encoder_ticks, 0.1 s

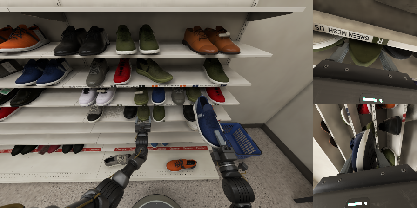R joints -9 46 -59 140 67 -9 -89, 414 -291 904, 99 3 10, 10 0 -99, 55. L joints 16 -7 -30 65 32 6 6, 679 101 732, 100 4 0, -4 100 0, 89. Torso joints 671. Base. Head 0 42. Camera 135 -1 1374, 74 0 -67, 0 -100 0
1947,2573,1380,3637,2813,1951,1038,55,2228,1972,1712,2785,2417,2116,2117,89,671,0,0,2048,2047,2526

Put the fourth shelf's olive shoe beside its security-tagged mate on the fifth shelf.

1946,2572,1380,3632,2813,1961,1042,45,2180,1990,1680,2855,2445,2098,2108,79,672,0,0,2048,2048,2526
